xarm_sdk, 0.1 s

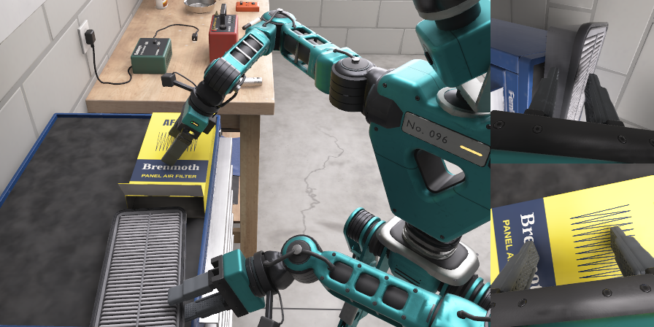R 322 -497 78, 39 -40 -83, -71 -71 0, 94. L 563 -154 57, 72 -56 -40, 29 -28 91, 36. Camera 823 258 698, -55 -57 -60, -72 69 0
right.set_servo_cartesian([322.1, -496.6, 77.6, -180.0, -34.0, -45.1])
right.set_gripper_position(850)
left.set_servo_cartesian([562.8, -153.9, 57.5, 113.7, -2.5, 51.0])
left.set_gripper_position(327)

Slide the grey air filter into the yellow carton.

right.set_servo_cartesian([321.2, -495.2, 73.6, -180.0, -33.1, -44.9])
left.set_servo_cartesian([563.0, -153.9, 57.5, 113.7, -2.5, 51.0])
left.set_gripper_position(1)
